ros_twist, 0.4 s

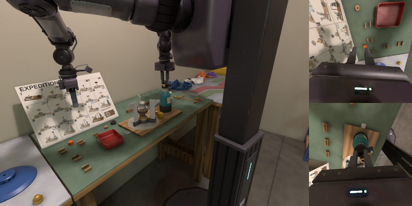R 382 -67 199, 0 0 -100, -88 -47 0, 17. L 436 434 181, 0 0 -100, -99 12 0, 22. Base. Camera -323 558 434, 74 -57 -36, -62 -79 -4

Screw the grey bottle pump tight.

right_twist: {linear: {x: -0.002, y: 0.001, z: -0.016}, angular: {x: -0.01, y: 0.00, z: -0.82}}
right_gripper: {position: 0.000}
left_twist: {linear: {x: -0.002, y: 0.000, z: 0.001}, angular: {x: 0.00, y: 0.00, z: 0.00}}
left_gripper: {position: 0.022}
cmd_vel: {linear: {x: 0.000, y: 0.000}, angular: {z: 0.000}}
